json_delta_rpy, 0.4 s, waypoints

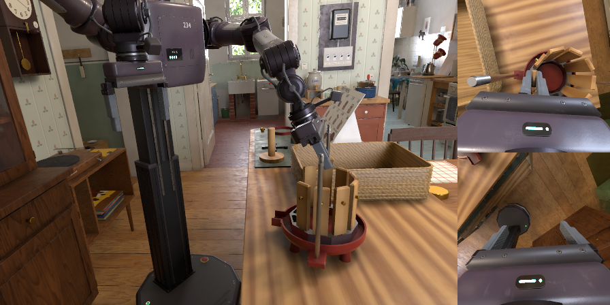R 392 -351 336, 0 0 -100, 0 -100 0, 110. L 675 -21 185, 43 15 -89, 33 -95 0, 9. Base. Camera 935 -682 447, -63 71 -31, 76 65 -6

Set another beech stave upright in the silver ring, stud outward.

{"right": {"position": {"x": 0.2, "y": 0.2, "z": 0.4}, "rotation": {"roll": -0.1, "pitch": -0.1, "yaw": 0.0}}, "left": {"position": {"x": -0.3, "y": 0.1, "z": -4.3}, "rotation": {"roll": 0.1, "pitch": -0.1, "yaw": -0.1}, "grip": 0.00}, "base": {"forward": 0.1, "left": 0.0, "turn_left": 0.0}}
